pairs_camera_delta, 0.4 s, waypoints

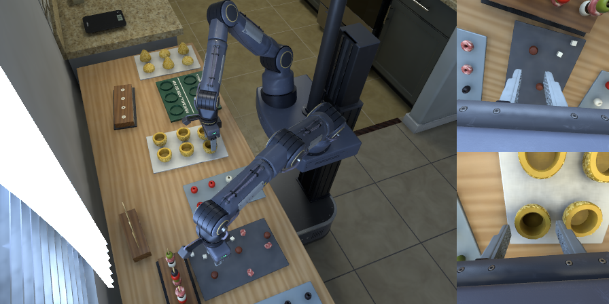R -73 -44 1482, 0 63 78, -36 -73 58, 67. L -41 302 1073, 0 63 78, -53 -66 53, 33. Base. Camera 1191, 0 -63 -78

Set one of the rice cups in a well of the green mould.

R: position x=-1 y=+15 z=+17 rotation rx=-0.1 ry=+0.2 rz=-0.2 | L: position x=+0 y=+0 z=+0 | base forward=+0 left=+0 turn_left=+0.0
